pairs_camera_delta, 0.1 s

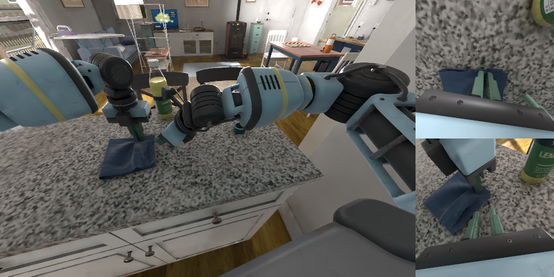R -139 -1 439, -67 32 67, 37 -64 67, 21. L -232 -8 468, -3 72 69, 100 -3 8, 8. Camera 1252, 0 -73 -69

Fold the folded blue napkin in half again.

R: position x=-12 y=+3 z=-2 rotation rx=+0.0 ry=+0.1 rz=+0.1 grip=-9 | L: position x=-2 y=-1 z=-1 rotation rx=+0.5 ry=+5.5 rz=-5.1 grip=+1
